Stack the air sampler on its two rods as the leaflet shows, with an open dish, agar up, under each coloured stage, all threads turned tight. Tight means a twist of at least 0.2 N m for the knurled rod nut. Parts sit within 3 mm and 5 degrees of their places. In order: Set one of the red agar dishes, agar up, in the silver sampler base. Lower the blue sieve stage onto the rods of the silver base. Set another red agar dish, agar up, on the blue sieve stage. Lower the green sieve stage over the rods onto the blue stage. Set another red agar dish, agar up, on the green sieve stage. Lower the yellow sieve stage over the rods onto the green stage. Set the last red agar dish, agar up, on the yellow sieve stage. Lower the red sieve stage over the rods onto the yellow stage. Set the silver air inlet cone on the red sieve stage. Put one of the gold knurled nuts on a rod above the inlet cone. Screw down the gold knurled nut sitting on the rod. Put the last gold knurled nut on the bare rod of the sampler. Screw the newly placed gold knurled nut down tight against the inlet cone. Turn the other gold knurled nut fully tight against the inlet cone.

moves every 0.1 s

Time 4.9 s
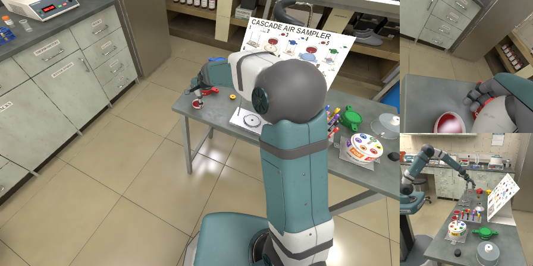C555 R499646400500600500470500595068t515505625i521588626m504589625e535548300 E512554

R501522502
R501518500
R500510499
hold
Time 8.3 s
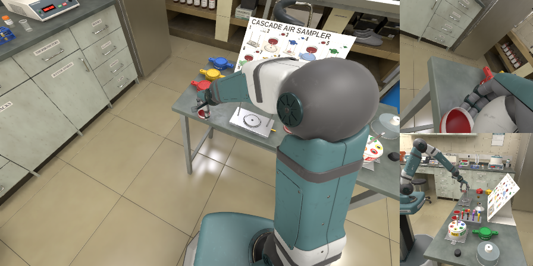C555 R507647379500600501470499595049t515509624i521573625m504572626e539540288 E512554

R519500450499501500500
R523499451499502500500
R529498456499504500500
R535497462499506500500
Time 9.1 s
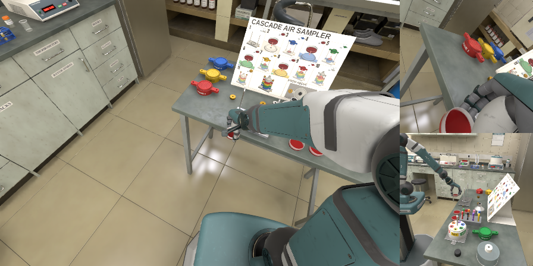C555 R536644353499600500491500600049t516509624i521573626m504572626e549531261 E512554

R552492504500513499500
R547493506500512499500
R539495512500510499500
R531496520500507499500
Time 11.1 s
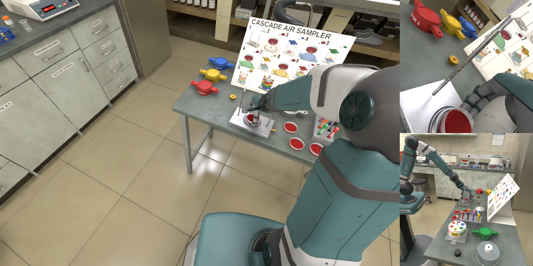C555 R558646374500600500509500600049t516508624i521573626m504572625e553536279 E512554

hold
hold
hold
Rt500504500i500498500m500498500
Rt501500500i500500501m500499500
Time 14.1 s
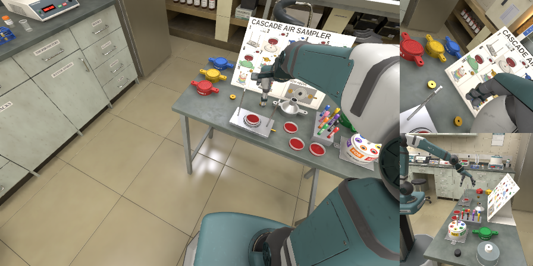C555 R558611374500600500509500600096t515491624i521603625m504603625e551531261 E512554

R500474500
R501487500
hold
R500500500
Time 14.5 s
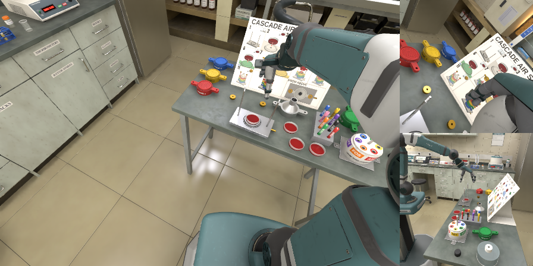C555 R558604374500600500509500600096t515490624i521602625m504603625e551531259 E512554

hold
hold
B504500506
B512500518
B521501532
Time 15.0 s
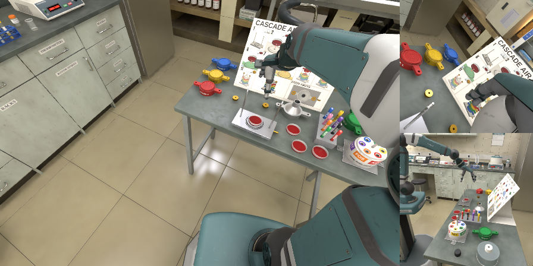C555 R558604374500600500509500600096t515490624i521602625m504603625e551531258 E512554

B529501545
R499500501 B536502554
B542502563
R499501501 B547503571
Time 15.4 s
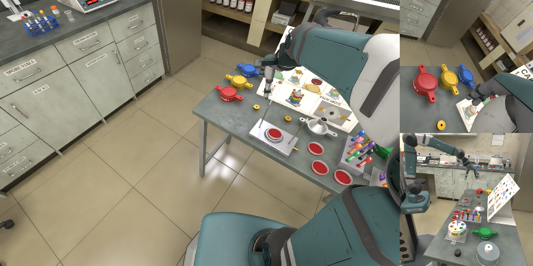C555 R557604374500600500509500600096t515490624i521602625m504603625e551531257 E512554

B549503576
B551504579
B551504579
B550504577
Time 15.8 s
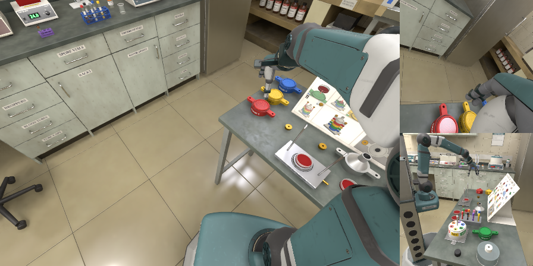C555 R557605374500600500509500600096t515490624i521602625m504603625e551531257 E512554

B547503571
B543503564
B537502556
B530502546
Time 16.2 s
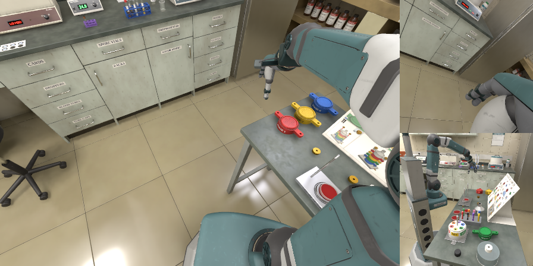C555 R558605374500600500509500600096t515490624i521602625m504603625e551531257 E512554

R500499499 B522501534
B514501521
hold
R501499499
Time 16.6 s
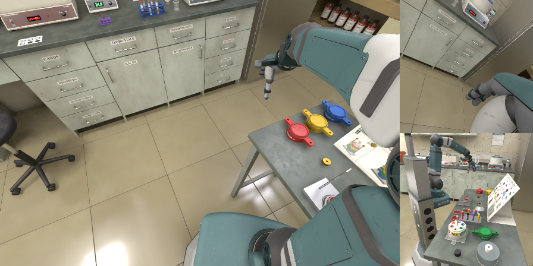C555 R558604374500600500509500600096t515490624i521602625m504603625e551531259 E512554

hold
hold
hold
hold
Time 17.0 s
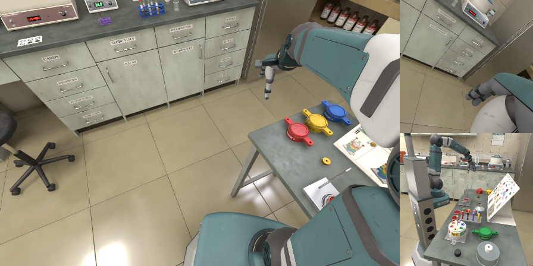C555 R558604374500600500509500600096t515490624i521602625m504603625e551531259 E512554

hold
hold
R509504504500502500500
R519508509500504500500
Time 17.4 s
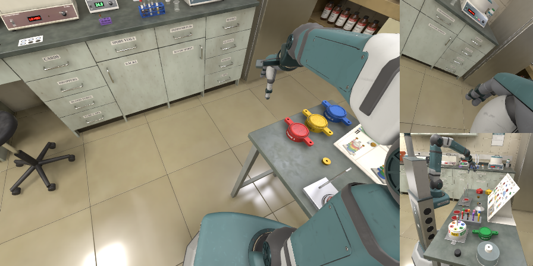C555 R560605375500600500511500599096t515490624i521602625m504603625e551531260 E512554

R531513515500506500500
R540516517500508500500
R547517517500509500500
R550518516500510500500
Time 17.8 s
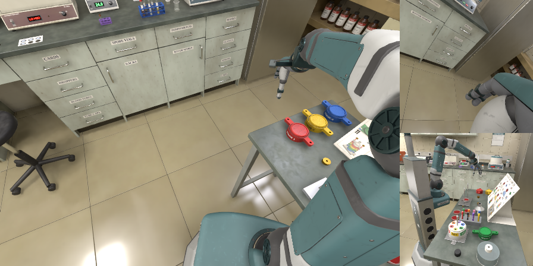C555 R576612382500600499522501597096t515490624i521602625m504603625e554533269 E512554

R551518513500509500500
R552517511501509499500
R553517509501509499500
R553517507501509500500
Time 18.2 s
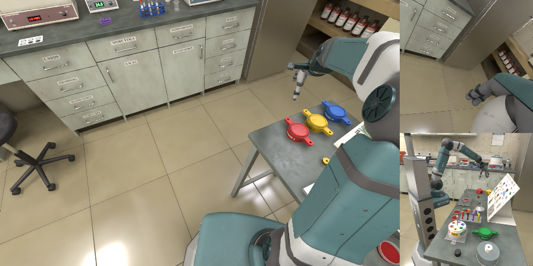C555 R597619387500600500535500594096t515490624i521602625m504603625e560536279 E512554

R553517506500509500500
R553516503500509500500
R554517501500509499500
R554516499501508499500
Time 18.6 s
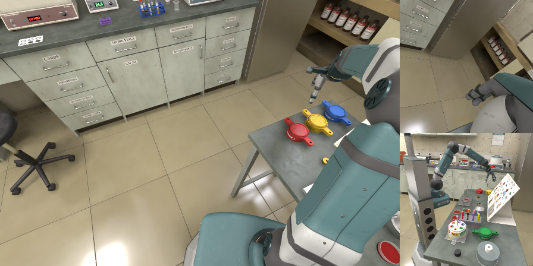C555 R618626388499600499547501588096t515490624i521602625m504603625e569541287 E512554

R553516497501508499500
R552516495501508500500
R552515494500508500500
R549514493500508500500
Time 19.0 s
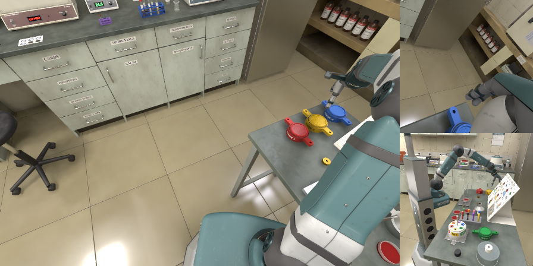C555 R639632387499600499557501582096t515490624i521602625m504603625e578547293 E512554

R540512492500506500500
R530510493501505499500
R519510495
R511511497
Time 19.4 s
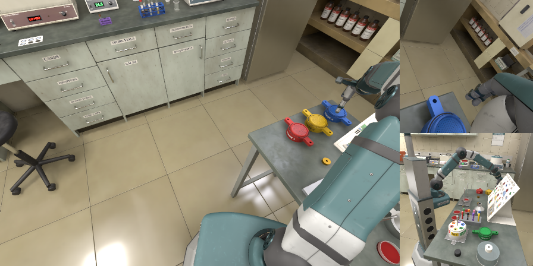C555 R650637385500600500562500579096t515490624i521602625m504603625e584552295 E512554

R505508498500501500500
hold
R500500500500500500500
R500499500
R500501500
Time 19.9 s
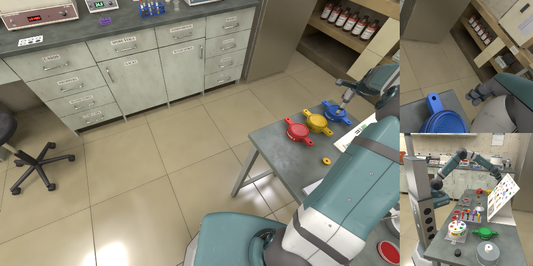C555 R651638384500600500562500578096t515490624i521602625m504603625e585552295 E512554

R500507498
R499515497
R500519498
R500520499
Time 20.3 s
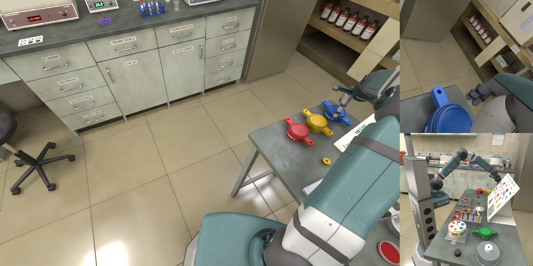C555 R651645383500600500562500578096t515490624i521602625m504603625e586553296 E512554

R500518499
R500515500
R500508500
hold
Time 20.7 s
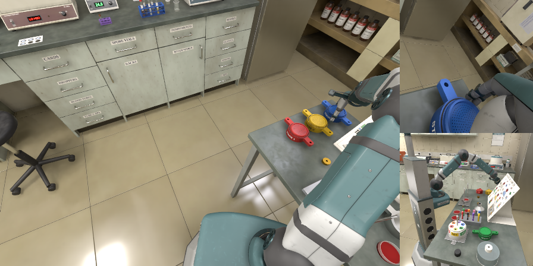C555 R651650383500600500562500578096t515490624i521602625m504603625e587555298 E512554

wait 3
Rt500507501i500497500m500495500
Ri500497500
Ri500498500m500495500
Rt500504500m500495500
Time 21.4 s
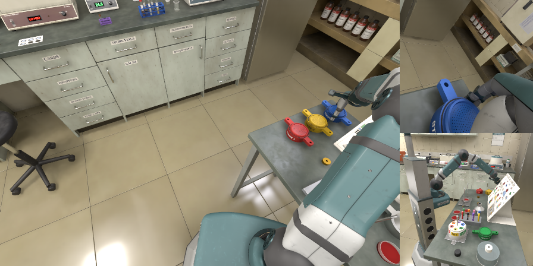C555 R651650383500600500562500578085t515497625i521596627m504598625e587555298 E512554

Ri501507498m500495500
Rt500503500i501508498m500495500
Rt500503500m500495500
Rt500499500m500495500
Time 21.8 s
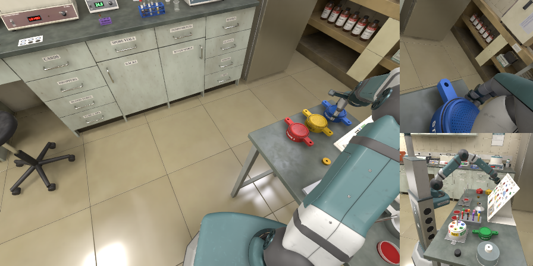C555 R651650383500600500562500578082t515500625i521602626m504592625e587555298 E512554

Rm500495500
Rt501514501i499492502
Rt502532499i499481504m501492499
Rt502545494i499473503m501487498
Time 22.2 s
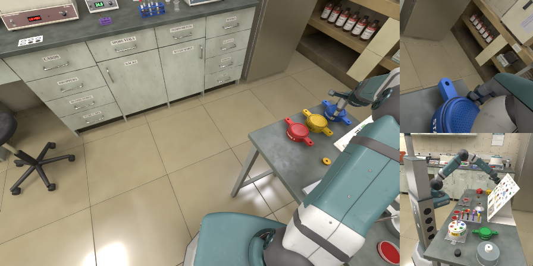C555 R651650383500600500562500578074t516505625i521595627m504593625e587555298 E512554

Rt501539494i499478502m501483498
Rm501481498
hold
hold
R498491499
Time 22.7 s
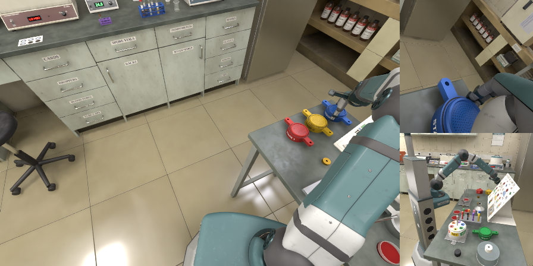C555 R651649383500600500562500578073t515505625i521594628m504592625e587555297 E512554

R496481498
R491472495
R485469490500499500500
R479465485500498500500
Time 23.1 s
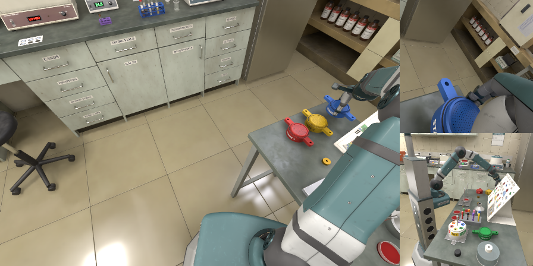C555 R646638380500600500562500579073t515505625i521594628m504592625e583550293 E512554

R475462481
R472461479500498500500
R472461479
R472461479499498500500
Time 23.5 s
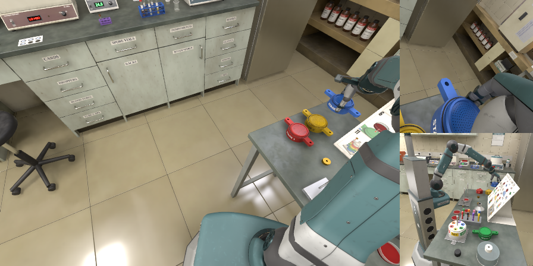C555 R635623372500600501560499580073t515505625i521594628m504592625e573540281 E512554

R473461479499498501500
R473461478
R473461478500498500500
R474462479
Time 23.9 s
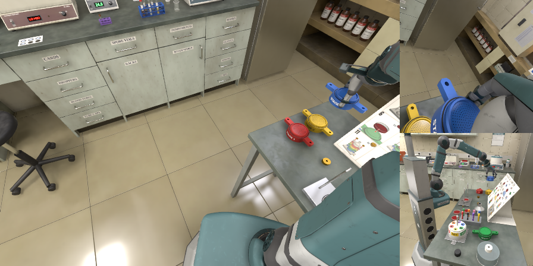C555 R624607363501600501557499582073t515505625i521594628m504592625e562533268 E512554

R476465480500498500500
R482473484
R488482489
R494490496
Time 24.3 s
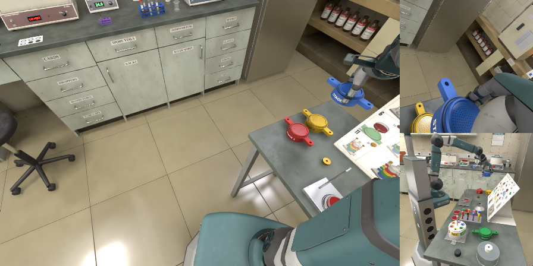C555 R617597357500600501556499583073t515505625i521594628m504592625e555531258 E512554

R498496499
hold
hold
hold
B499500500
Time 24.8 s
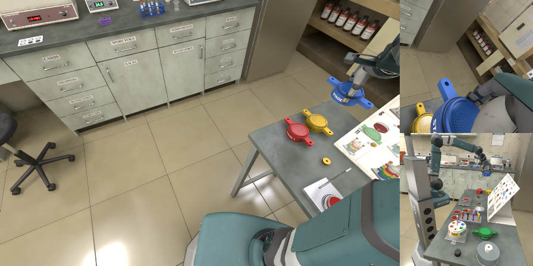C555 R617597357500600501556499583073t515505625i521594628m504592625e555531258 E512554

B493500499
B483500499
R500498498500500500500 B470500502
B458499507
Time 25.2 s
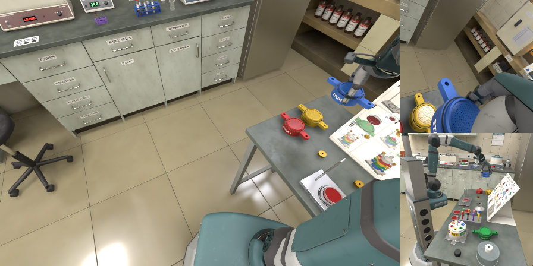C555 R617597357500600500556500583073t515505625i521594628m504592625e555531260 E512554

B448499507
B440498505
B435498503
B433498502
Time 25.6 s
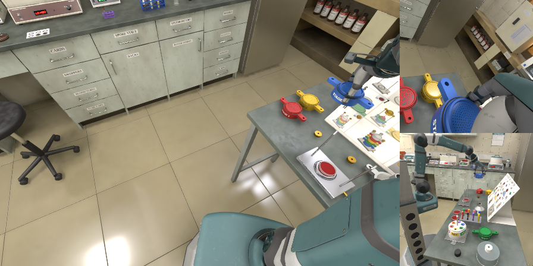C555 R617597357500600500556500583073t515505625i521594628m504592625e556531261 E512554

B433498499
B436498498
B441498496
B449498495
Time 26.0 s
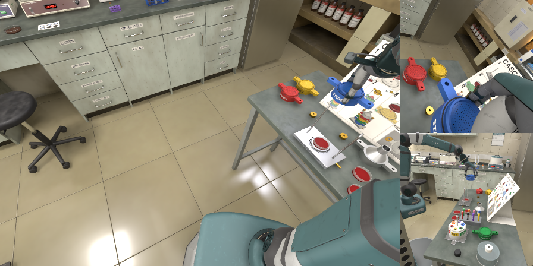C555 R617597357500600501556499583073t515505625i521594628m504592625e556531261 E512554

B460498495
B471498495
B484498495
hold
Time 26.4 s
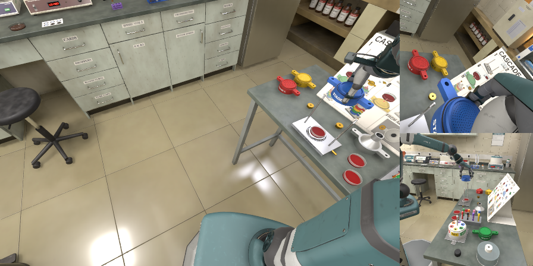C555 R617597357500600501556499583073t515505625i521594628m504592625e555531259 E512554

hold
hold
hold
hold
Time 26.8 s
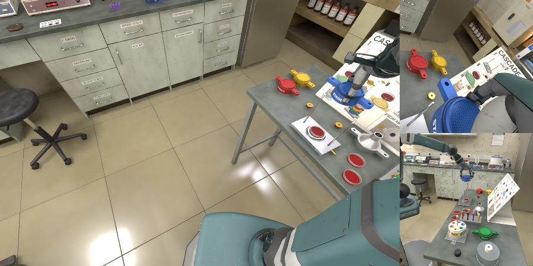C555 R617597357500600500556500583073t515505625i521594628m504592625e555531258 E512554

hold
hold
hold
R502506499 B500500500
R503513499
